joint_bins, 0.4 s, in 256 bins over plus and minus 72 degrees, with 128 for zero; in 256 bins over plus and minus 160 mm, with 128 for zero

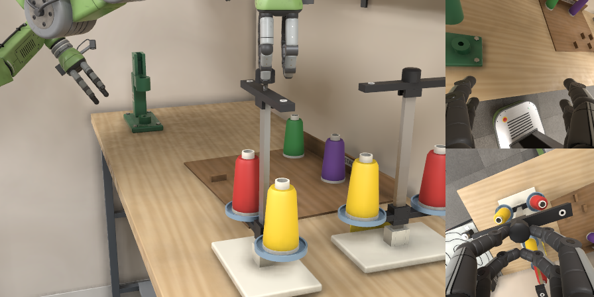R joints 58 47 54 16 70 -160 -49, 381 -684 348, 0 0 -100, 49 87 0, 25, tips 18 -20 146, 18 21 146, -18 6 142, -18 -6 142. L joints 39 -34 21 130 94 -136 106, 346 198 147, 45 -47 -76, -32 -88 35, 126, tips 18 74 147, 18 -74 147, -18 -74 147, -18 74 147. Torso joints 757. Base. Camera -117 -1440 516, 45 84 -31, 88 -47 -1

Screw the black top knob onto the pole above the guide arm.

128 126 128 130 128 129 127 21 128 128 128 128 128 128 128 128 128 128 128 128 128 128 128 128 128 128 128 255 128 128 128 128 128 128 128 128 128 128 128 128 128 128 128 128
